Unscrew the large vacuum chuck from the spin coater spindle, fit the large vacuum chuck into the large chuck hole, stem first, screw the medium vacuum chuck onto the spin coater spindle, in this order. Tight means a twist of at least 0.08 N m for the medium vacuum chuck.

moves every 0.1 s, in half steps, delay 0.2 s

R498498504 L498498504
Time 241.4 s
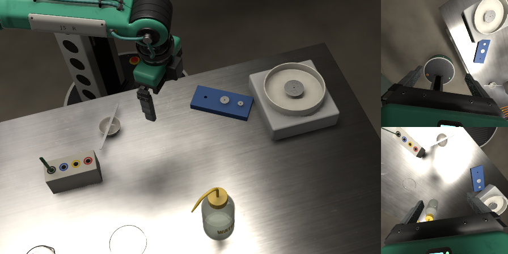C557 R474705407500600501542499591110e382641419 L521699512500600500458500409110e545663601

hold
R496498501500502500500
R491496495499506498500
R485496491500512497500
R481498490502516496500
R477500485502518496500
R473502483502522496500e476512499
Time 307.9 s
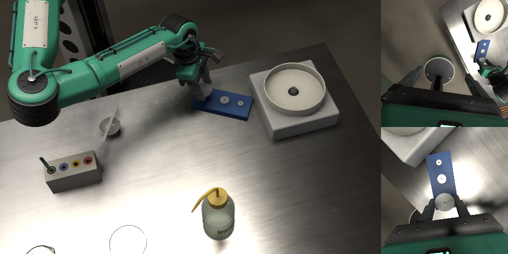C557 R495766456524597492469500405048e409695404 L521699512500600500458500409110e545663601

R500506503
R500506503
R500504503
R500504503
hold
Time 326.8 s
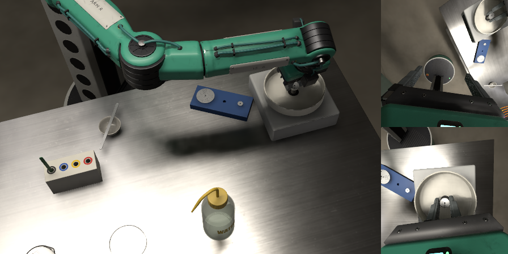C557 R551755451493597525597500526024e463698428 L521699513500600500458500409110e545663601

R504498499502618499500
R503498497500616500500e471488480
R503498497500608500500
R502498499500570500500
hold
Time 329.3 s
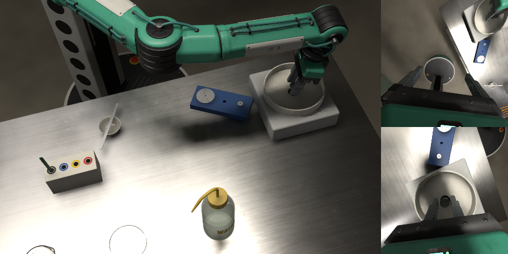C557 R550755449474597496485500599032e471695435 L521699513500600500458500409110e545663601

R502498496500380500500
R503498497500380500500
R502498499498382501500e473488476
R503496500499382498500
R504496502500382500500
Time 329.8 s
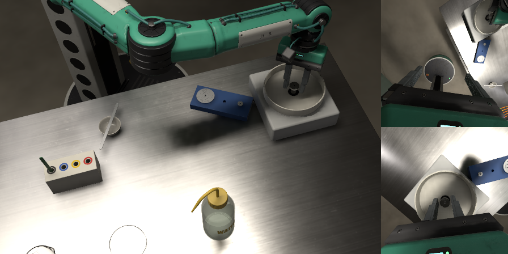C557 R551755448492597476404500529032e468691432 L521699513500600500458500409110e545663601

R505498503500382500500e463502471
R504498505500380500500
R502500506500380500500
R501500507500382500500e467510478 Le500504500
R501496507499384498500
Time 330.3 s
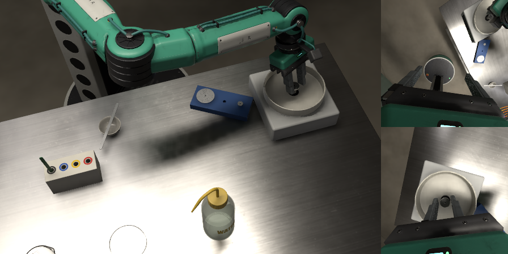C557 R553754448519597483433500426032e457689423 L521699513500600500458500409110e545662601

R501496507499386498500
R499498506500420500500
R500498503500466500500
hold
hold
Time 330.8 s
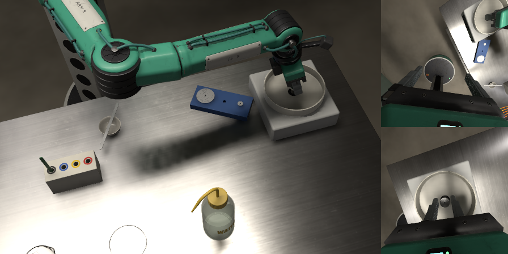C557 R553755449525597504516500401032e450693418 L521699512500600500458500409110e545663601

R497498503
hold
hold
R497498503
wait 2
R498498501500510500468
R498498501500526500500e508492504
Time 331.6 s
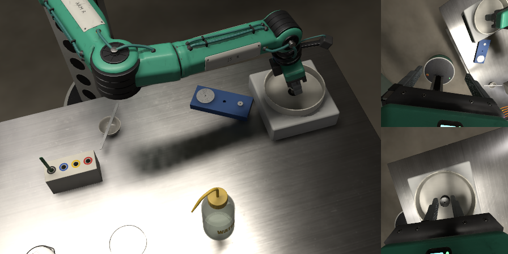C557 R553755450525597504517500401032e450693418 L521699513500600500458500409110e545663601

R498498501500560500500
R499498498500594500500
R496498498500612500500e532490520
R496498498500618500500
R494498499502620499500e546494532
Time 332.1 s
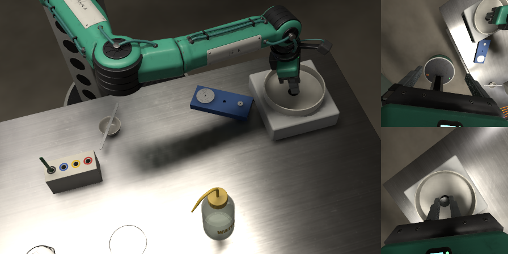C557 R553755449525597493474500403024e452691419 L521699513500600500458500409110e545663601

R494498499502618499500
R493498501502618499500
R493498501502620499500e546508537
R491498502502618499500
R493498503500618500500
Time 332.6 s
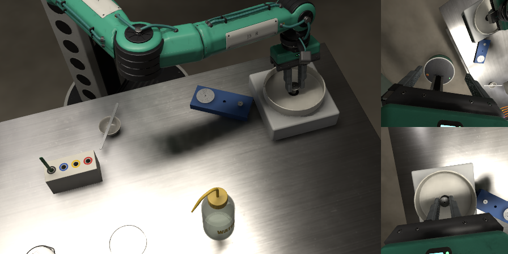C557 R552755448505597475402500480023e463690427 L521699513500600500458500409110e545663601

R493498503500620500500e534514532
R494498505499620498500e527510527
R494500505500618500500e516516520
R495500507500618500500e511520514
R495500507499618498500e504518505 Le503512497
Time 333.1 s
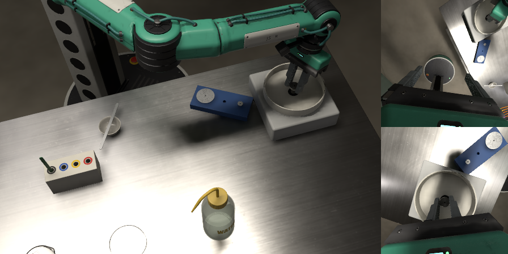C557 R551755449479597485440500580023e471692435 L521699513500600500458500409110e545663601

R498500507500618500500e495520497
R498500507500618500500
R499500506500618500500
R499500506500618500500e466510471
R501500504500618500500
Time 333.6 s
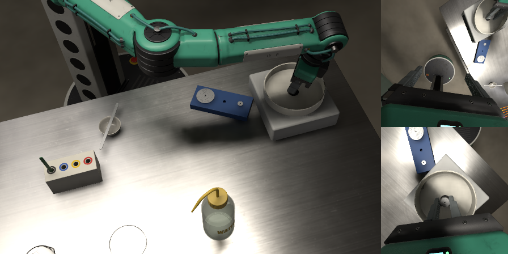C557 R551755450477597512546500589024e470696434 L521699513500600500458500409110e545664601

R501498504500618500500
R503498503499620498500e454504465
R503498503500620500500
R503498500502618499500
R503498500502616499500e467492478
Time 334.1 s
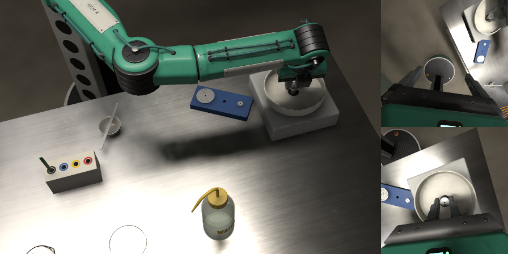C557 R552755451500597526600500498024e458698424 L521699512500600500458500409110e545664601

R502498499500610500500
R500498500500574500500
R498498501500530500500
hold
hold
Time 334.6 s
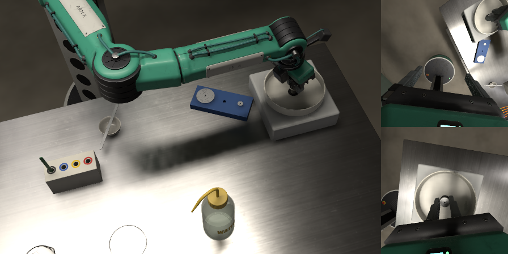C557 R553755450521597514554500416023e450696418 L521699513500600500458500409110e545664601

R497498503500490500510
R497498503500474500508
R495498504500438500500
R495498507500404500500e524508517
R495498507500388500500e539504525
